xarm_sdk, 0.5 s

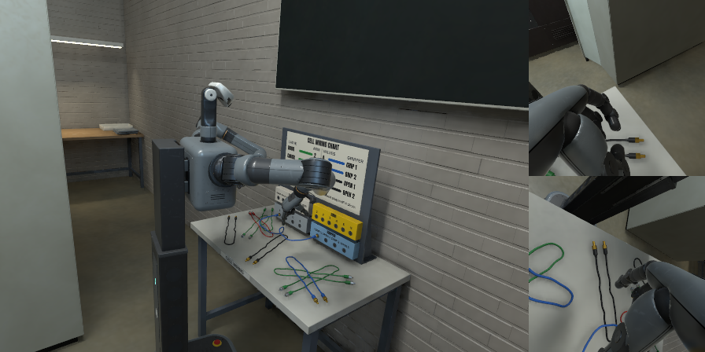R 428 -97 226, 49 23 -84, -81 46 -35, 71, tips 17 -13 122, 29 105 123, 6 44 75, -13 40 66. L 371 415 224, 23 44 -87, 97 -4 24, 8, tips 17 -29 107, 25 -63 108, 6 -44 75, -13 -41 67. Base. Camera -328 -1258 807, 43 86 -27, 90 -44 6
right.set_servo_cartesian([427.9, -96.8, 226.3, -157.2, 24.5, -109.7])
right.set_gripper_position(627)
right.move_thumb(16.9, -12.9, 121.9)
right.move_index(29.0, 105.0, 123.5)
right.move_middle(5.6, 43.7, 75.4)
right.move_ring(-13.1, 39.9, 66.5)
left.set_servo_cartesian([371.0, 414.9, 224.3, 164.7, -26.0, 94.7])
left.set_gripper_position(68)
left.move_thumb(17.3, -29.3, 107.3)
left.move_index(25.5, -63.3, 108.5)
left.move_middle(5.6, -43.8, 74.7)
left.move_ring(-13.1, -40.7, 66.6)
base.move(0.0, 0.0, 0.0)

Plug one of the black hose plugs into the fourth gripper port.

right.set_servo_cartesian([360.0, -56.9, 246.0, -175.5, 5.3, -135.2])
right.move_thumb(16.8, -12.7, 121.9)
right.move_index(29.1, 105.0, 123.5)
right.move_middle(5.6, 43.7, 75.3)
right.move_ring(-13.0, 39.9, 66.4)
left.set_servo_cartesian([370.9, 414.8, 224.4, 164.7, -26.0, 94.7])
left.set_gripper_position(71)
left.move_thumb(18.0, -28.5, 107.8)
left.move_index(25.4, -63.6, 108.2)
left.move_middle(5.6, -43.5, 74.5)
left.move_ring(-13.1, -40.7, 67.1)
